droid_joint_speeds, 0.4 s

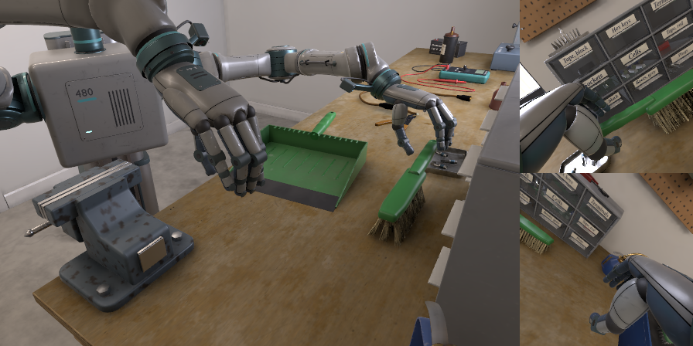R joints 135 4 55 64 -40 -58 43, 645 84 175, 8 4 -100, 91 40 9, 58, tips 15 11 122, 21 84 123, 4 84 123, -12 85 119, -28 86 105. L joints 124 96 66 101 -102 -48 49, 586 513 77, 46 -2 -89, -84 -33 -43, 47, tips 15 -17 122, 21 -79 123, 4 -79 123, -12 -80 120, -28 -81 106. Torso joints 698. Camera 1009 -64 395, -77 40 -50, 47 88 -3

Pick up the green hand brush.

[0.00, 0.00, 0.00, 0.00, 0.00, 0.00, 0.00, 0.37, 0.000, 0.000, 0.000, 0.000, 0.000, 0.000, 0.000, 0.000, 0.000, 0.000, 0.000, 0.000, 0.000, 0.000, 0.000, -0.01, 0.01, -0.02, 0.00, -0.02, 0.03, 0.00, 0.52, 0.000, -0.006, 0.000, 0.000, 0.003, 0.000, 0.000, 0.005, 0.000, 0.000, 0.000, 0.000, 0.000, 0.012, 0.002, 0.000]
